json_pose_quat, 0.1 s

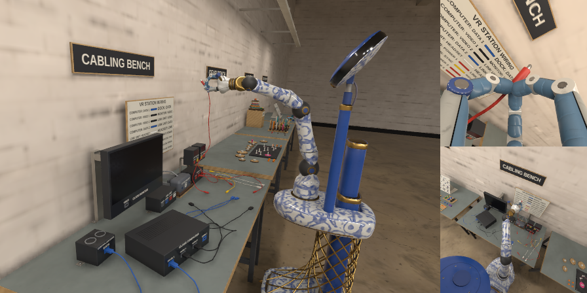R 649 164 662, 99 -12 -10, -6 -87 49, 0, tips 0 -9 134, 5 3 131, -7 6 135. Base. Camera 106 1548 702, 29 -92 -24, -95 -32 6
{"arm": {"position": [0.649, 0.164, 0.662], "rotation": [0.211, 0.727, 0.146, 0.637], "gripper": 0.000, "thumb": [0.000, -0.009, 0.134], "index": [0.005, 0.003, 0.131], "middle": [-0.007, 0.006, 0.135]}, "base": [0.000, 0.000, 0.000]}

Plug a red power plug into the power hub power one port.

{"arm": {"position": [0.621, 0.178, 0.621], "rotation": [0.200, 0.746, 0.154, 0.616], "gripper": 0.016, "thumb": [0.000, 0.011, 0.116], "index": [-0.016, -0.010, 0.109], "middle": [0.018, -0.010, 0.106]}}
